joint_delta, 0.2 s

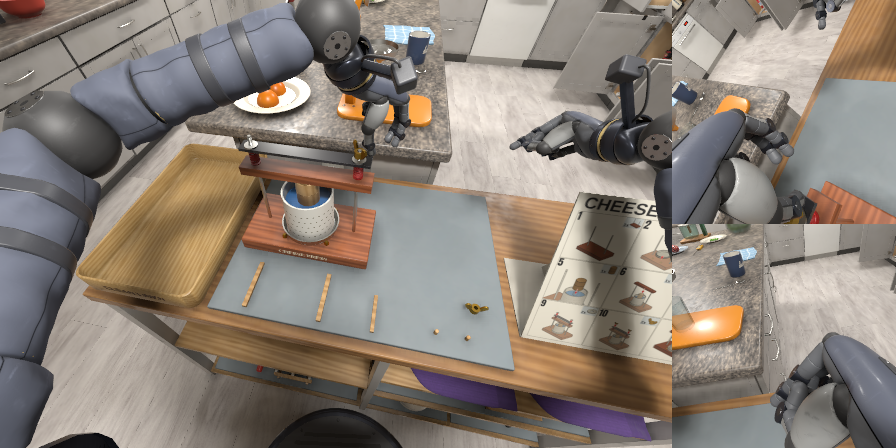R joints 30 49 -5 110 52 -74 68, 598 -322 269, 36 59 -72, 85 -52 0, 0, tips 21 44 80, 17 47 124, 6 43 75, -10 40 66, -22 39 60. L joints 93 18 -77 90 77 -71 27, 560 -61 294, 0 0 -100, -68 73 0, 36, tips 15 -24 124, 24 -75 125, 6 -76 125, -10 -40 66, -21 -39 59. Torso joints 692. Base. Head 2 51. Camera 127 2 598, 63 2 -77, 4 -100 0

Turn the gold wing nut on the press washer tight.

R501499499500499500500500t500500500i500501501m500500500r500500500l500500500 L497529502534494493519504t503505501i500500500m500499500r500500499l501500500 E500500
